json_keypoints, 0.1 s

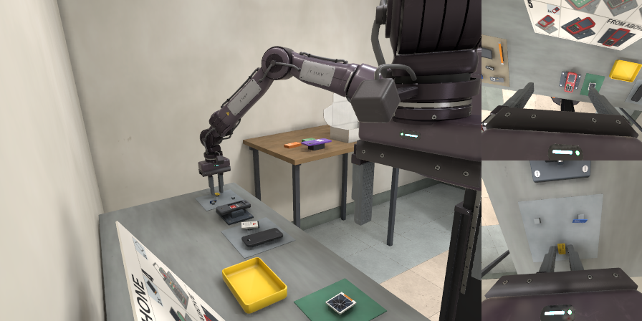R 352 -713 27, 0 0 -100, 100 -9 0, 24. L 527 121 294, 0 0 -100, 0 -100 0, 110. Base. Camera 810 267 466, -48 -83 -29, -85 52 -7
{"right": {"points": [351.6, -713.1, 146.8, 329.8, -710.9, 26.8, 373.5, -715.0, 26.8]}, "left": {"points": [527.8, 121.0, 413.5, 527.5, 56.3, 293.4, 527.5, 186.3, 293.6]}, "base": [0.0, 0.0, 0.000]}

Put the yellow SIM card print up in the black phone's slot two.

{"right": {"points": [351.6, -713.1, 142.8, 330.0, -711.0, 22.8, 373.7, -715.1, 22.8]}, "left": {"points": [527.7, 121.2, 413.6, 527.2, 56.4, 293.5, 527.2, 186.4, 293.7]}}
